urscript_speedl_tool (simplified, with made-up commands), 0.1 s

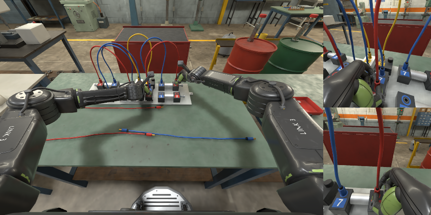R 90 473 639, -54 81 20, 27 -6 96, 3, tips 20 34 106, 18 58 108, 6 45 62, -10 43 56, -22 42 51. L -75 473 543, 46 80 38, 57 6 -82, 4, tips 20 -33 107, 19 -58 107, 7 -45 62, -10 -43 56, -22 -42 51. Base. Head 0 49. Camera 528, 0 75 66, 100 0 0

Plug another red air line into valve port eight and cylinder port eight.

right: speedl(in_tool([0.004, 0.004, -0.012, 0.00, 0.00, 0.00]), a=5)
right: rq_move(230)
right: set_thumb([-0.001, -0.022, -0.002])
right: set_index([0.000, 0.022, -0.001])
right: set_middle([0.000, 0.000, 0.000])
right: set_ring([0.000, 0.000, 0.000])
right: set_little([0.000, 0.000, 0.000])
left: speedl(in_tool([0.010, -0.004, -0.007, 0.00, 0.00, 0.00]), a=5)
left: rq_move(227)
left: set_thumb([0.004, 0.031, 0.007])
left: set_index([-0.007, -0.022, -0.002])
left: set_middle([0.000, 0.000, 0.000])
left: set_ring([0.000, 0.000, 0.000])
left: set_little([0.000, 0.000, 0.000])
set_base([0.000, 0.000, 0.00])
set_head([0.00, 0.00])
